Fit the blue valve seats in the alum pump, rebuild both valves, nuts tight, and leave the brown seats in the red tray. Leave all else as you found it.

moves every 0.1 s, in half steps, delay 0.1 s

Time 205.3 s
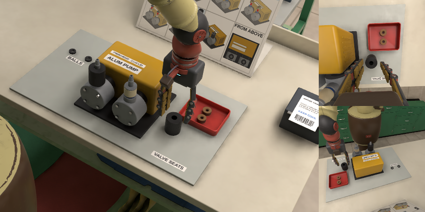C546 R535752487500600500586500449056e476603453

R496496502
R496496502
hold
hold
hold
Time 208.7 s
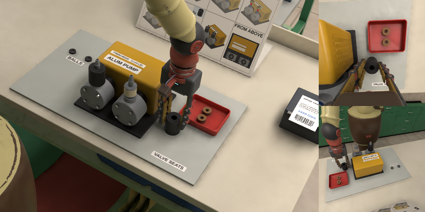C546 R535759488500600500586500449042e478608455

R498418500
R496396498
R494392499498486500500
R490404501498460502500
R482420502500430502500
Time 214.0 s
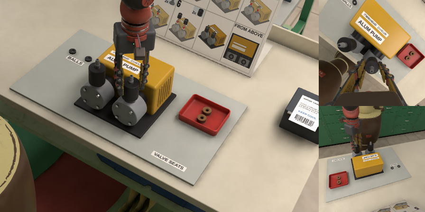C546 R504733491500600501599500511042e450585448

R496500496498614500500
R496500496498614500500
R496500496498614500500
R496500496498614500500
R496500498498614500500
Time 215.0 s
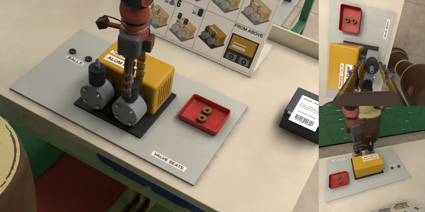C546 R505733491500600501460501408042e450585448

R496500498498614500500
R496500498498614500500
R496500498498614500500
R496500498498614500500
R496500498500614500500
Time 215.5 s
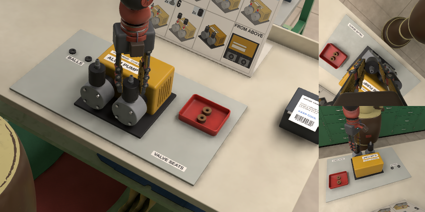C546 R504733491501600500401501488042e450585448

R496500498500612500500
R498500498498606500500
R498500498500568500500
R498500498500526500500
hold
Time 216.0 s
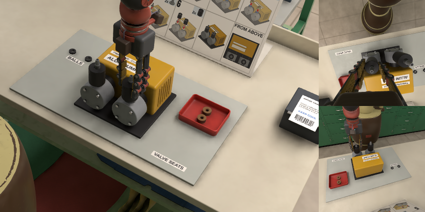C546 R504733491500600500424500565042e450585449

hold
R498500498500500500510
hold
hold
hold
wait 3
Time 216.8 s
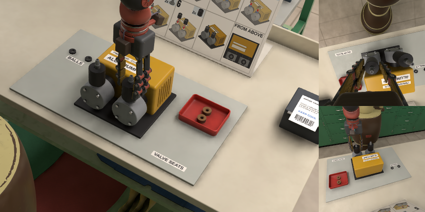C546 R504734491500600500424500565052e450585449

hold
R498496498500492500500
R498498500500454500500
R498498500500412500500
R498496500500392500500
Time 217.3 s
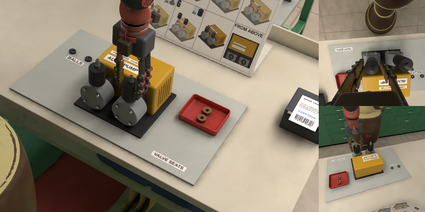C546 R504734491500600500407500536052e450585449

R498496498500388500500
R498496498500388502500
R498498498500388502500
R500496498500388500500
R500496498500386500500
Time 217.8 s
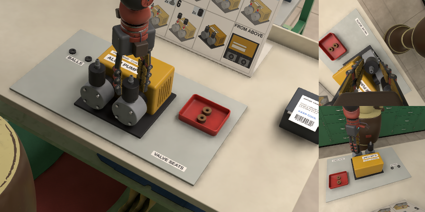C546 R504734491500600500421500438052e450585449

R498496498500386500500
R498498500500388502500
R498498500500388502500
R500496498500388500500
R500496498502388500500
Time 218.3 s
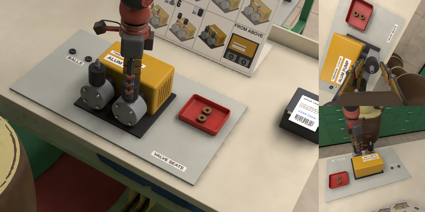C546 R504734491500600500504500400052e450585449

R498496498500388500500
R498498498500388500500
R498498500500388502500
R498496500500388502500
R500496500500388500500
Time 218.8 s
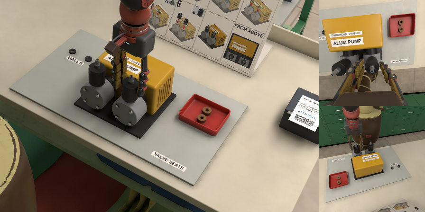C546 R504734491500600500589500453052e450585449

R498496498500388500500
R498498498500388500500
R498496498502388500500
R498496498502388500500
R500496498500388500500
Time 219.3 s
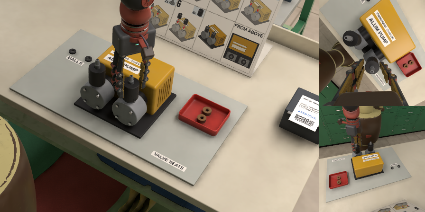C546 R504733491500600500579500562052e450585448

R500498500500388500500
R498498500500388500500
R498496498500388500500
R498496498500388500500
R498496498500394502500
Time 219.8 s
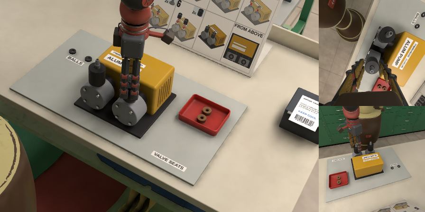C546 R504733491500600500497500600052e450585449

R498498498500434502500
R500498500500476500500
hold
hold
R496496498500500500481
hold
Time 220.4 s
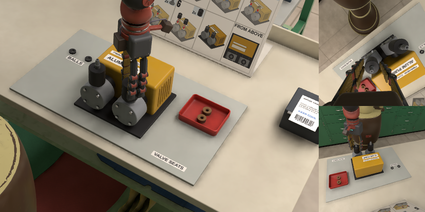C546 R504734491500600499458500591052e451585449

hold
hold
hold
hold
hold
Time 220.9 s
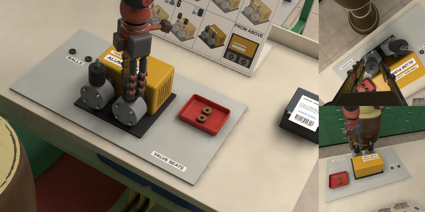C546 R504733491500600499458500591043e451585449

hold
hold
hold
R500496498500508500500
R500496498500548500500
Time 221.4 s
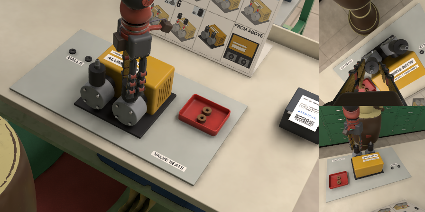C546 R504733491500600499458500591042e451585449

R500498498500590498500
R500498498500608498500
R500498498500612498500
R500498498500612498500
R500498498500612498500
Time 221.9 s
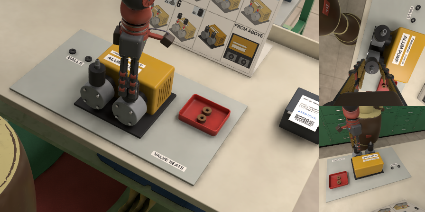C546 R504734491499600500531500595042e451585449

R498498498498612498500
R498498498498612498500
R498498496498612498500
R498498496500614500500
R498498496500614500500
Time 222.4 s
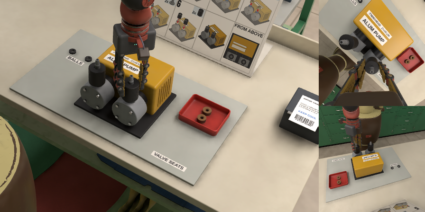C546 R504734491500600500598500521042e451585449

R498498496498612498500
R498498496498612498500
R496498496498612498500
R496498498498612498500
R496498498498612498500
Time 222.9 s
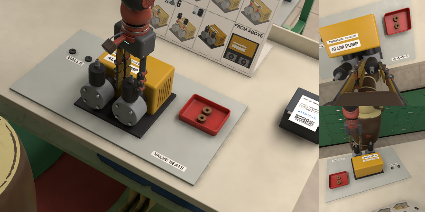C546 R505734491500600501567501426042e451585448

R496498498498612500500
R496498498498612500500
R496498498498614500500
R496498498498614500500
R496498498498612500500
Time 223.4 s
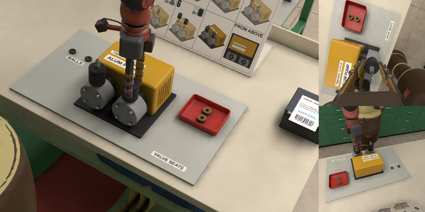C546 R505734491500600501470501405042e450585448

R496498500498612500500
R496498500498612500500
R498498500498612500500
R498498500498614502500
R498498500498614502500
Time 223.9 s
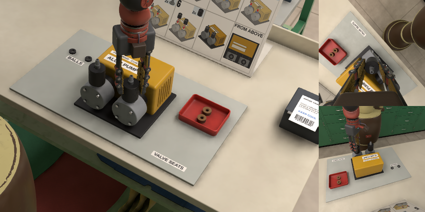C546 R505734491501600501402501478042e450585449

R498498500498612500500
R498498500500604500500
R498496500500566500500
R498496500500524500500
hold
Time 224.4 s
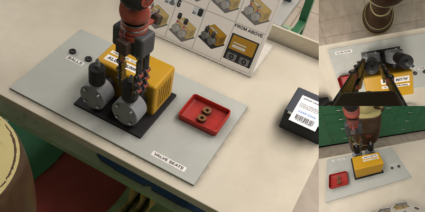C546 R504734491500600500423500563042e450585449

hold
hold
R500496500500500500510
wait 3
R498498498
hold
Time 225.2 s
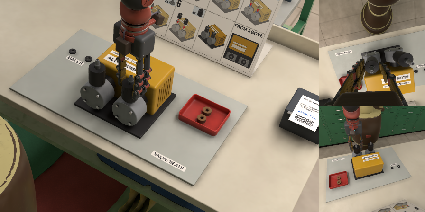C546 R505734491500600500424500565052e450585449

R496498498500492500500
R498496498500454500500
R498496498500412502500
R498496498500392502500
R498498498500388500500
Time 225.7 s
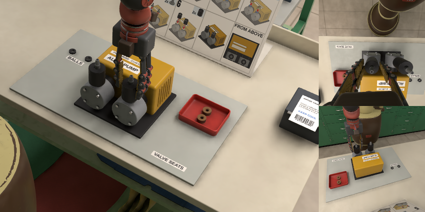C546 R504734491500600499404500526052e451585449

R498498498502388500500
R498496498500388500500
R500496498500388500500
R500496500500388502500
R498498500500388502500
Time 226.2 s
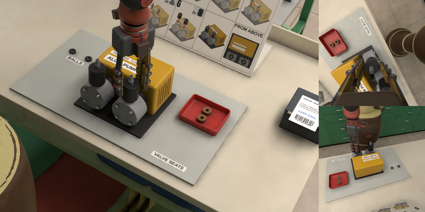C546 R504734491501600500422501438052e450585449

R498498500500388500500
R498498498500388500500
R498496498500388500500
R498496498500388502500
R498496498500386502500
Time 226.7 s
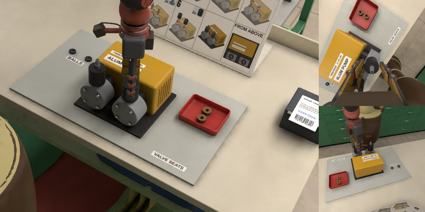C546 R504734491500600500524500403052e450585449

R500498498500386500500
R500498498502388500500
R498496500500388500500
R498496500500388500500
R498496500500388500500
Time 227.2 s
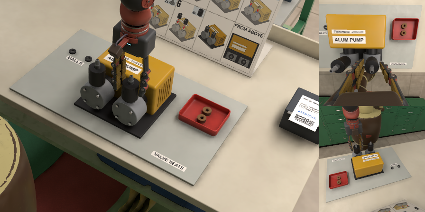C546 R504734491500600500596500473052e451585449

R498498498500388502500
R498498498500388500500
R500498498500388500500
R498496498500388500500
R498496498500388502500
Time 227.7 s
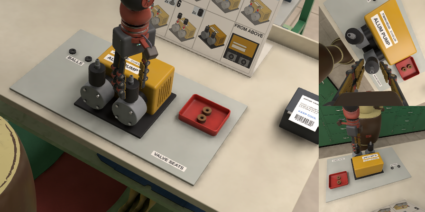C546 R504734491500600500579500562052e451585449

R498496500502388502500
R498498500502388500500
R498498498500388500500
R498496498500396500500
R500496500500434500500
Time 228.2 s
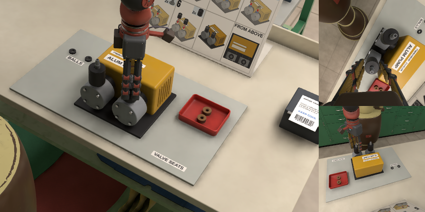C546 R504734491500600499477500597052e451585449

R498496498500476500500
R498498498
hold
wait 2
R498496498500500500481
hold
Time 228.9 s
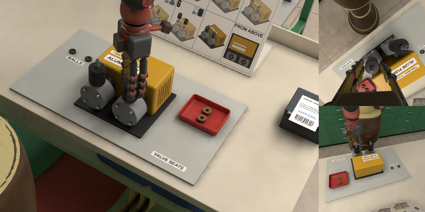C546 R504734491500600499458500591052e451585449

hold
hold
hold
hold
hold
hold
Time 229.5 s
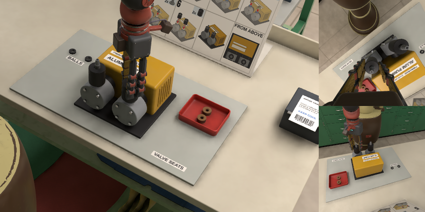C546 R504734491500600499458500591043e451585449

hold
hold
R498498498500524500500
R498498498500568500500
R498498498500602498500
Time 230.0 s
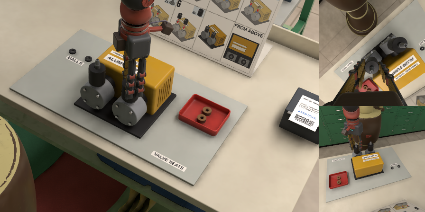C546 R504734491499600500480500598042e451585449

R498498498500612498500
R498498498500612498500
R498498498500612498500
R498498498500612498500
R498498498500612498500
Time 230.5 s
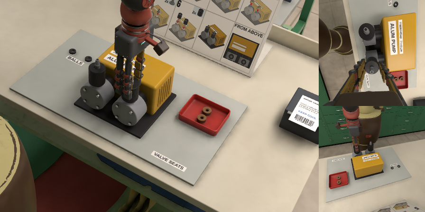C546 R504734491499600500567500574042e451585449

R498498498498612498500
R498498498498612498500
R498498498500612498500
R498498498500614498500
R498498498498614498500
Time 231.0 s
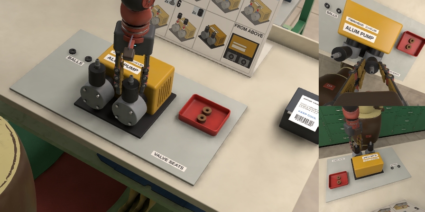C546 R505734491499600501595501469042e451585449

R498498498498612498500
R498498498498612498500
R496498498498612498500
R496498498498612498500
R496498498498612498500
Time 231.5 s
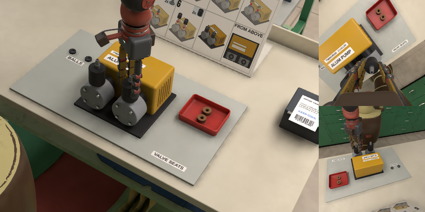C546 R505734491500600501531501405042e451585449

R496498498498612500500
R496498498498612500500
R496498498498612500500
R498498500498614500500
R498498500498614500500
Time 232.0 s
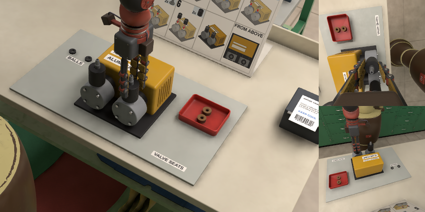C546 R505734491501600501426501433042e450585448

R498498500498612500500
R498498500498612502500
R498498500498612502500
R498498500498612502500
R498498500500612502500
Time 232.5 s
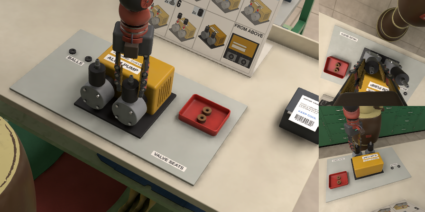C546 R504734491501600500402501520042e450585449

R498498500500588500500
R498498498500544500500
hold
hold
R498498498500500502510
hold
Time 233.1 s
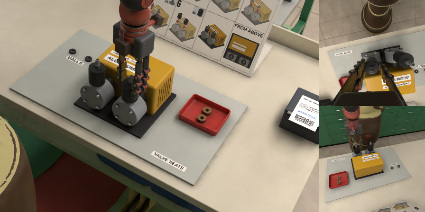C546 R504734491500600500424500565042e451585449

R498498498500500500500
hold
hold
R500496500
R500496500500492500500
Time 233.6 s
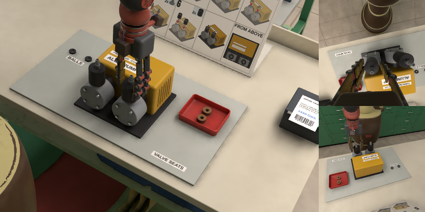C546 R504734491500600500424500565052e451586449

R498496500500454500500
R498496498500412500500
R498496498500392502500
R498498498500388502500
R500498500500386500500
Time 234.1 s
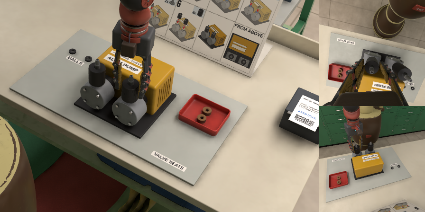C546 R504734491500600499401500517052e451585449

R498496498502388500500
R498496498502388502500
R498496498500396502500
R500498500500434500500
R498498500500476500500
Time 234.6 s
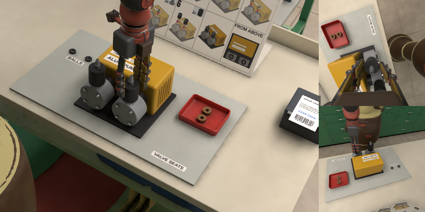C546 R504734491500600500435500424052e451585449

R498498498500496500500
R498496498
R498496498500500500481
hold
hold
hold
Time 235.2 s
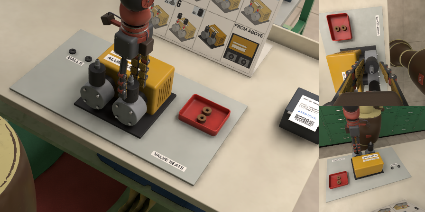C546 R504734491500600500444500417052e451585449

hold
hold
hold
hold
hold
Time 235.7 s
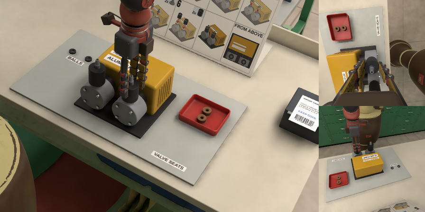C546 R504734491500600500444500417042e451585449

hold
R498496498500508500500
R498496498500542498500
R498496498500578498500
R498496498500594498500
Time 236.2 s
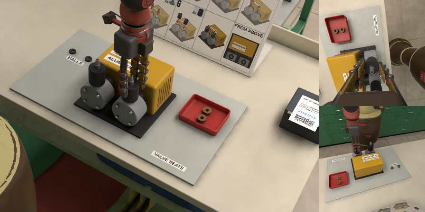C546 R504734491500600500433500425042e451585449

R498496498500596498500
R498496498500598498500
R498496498500596498500
R498496498498586498500
R498496498498572498500
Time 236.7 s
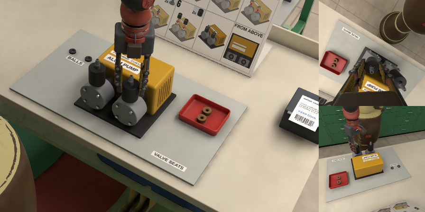C546 R504734491499600500400499504042e451586449

R498496498498558498500
R498496498498546498500
R496496496498540500500
R498496498500534500500
R498496500500520498500
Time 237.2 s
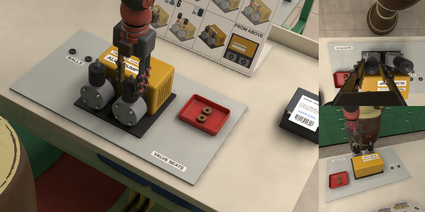C546 R504734491500600500414500551042e451586449

hold
hold
R498496498500504500514
hold
hold
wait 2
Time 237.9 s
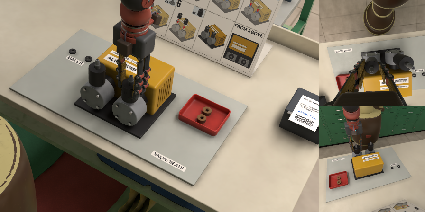C546 R504734491500600500418500557043e451586449

hold
hold
hold
hold
hold
R498468498500500500540
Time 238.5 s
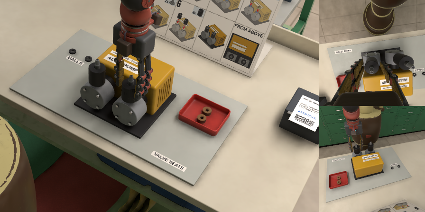C546 R504734491500600500419500559056e451586449

R500434498500500500540
R500402498500500498540
R498390498500500500540
R500390500500500500540
R500404500500500502540
